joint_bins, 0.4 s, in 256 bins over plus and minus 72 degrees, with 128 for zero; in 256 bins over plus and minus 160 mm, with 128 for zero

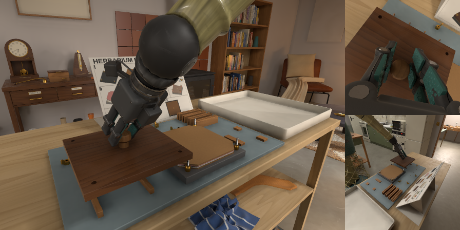R joints 122 -6 38 87 82 40 102, 900 145 957, 64 -3 -76, -4 -100 1, 33. Torso joints 640. Base. Camera 554 380 1140, 60 -72 -34, -77 -64 1

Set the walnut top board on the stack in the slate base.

135 140 122 145 115 123 138 1 128 128 128 128
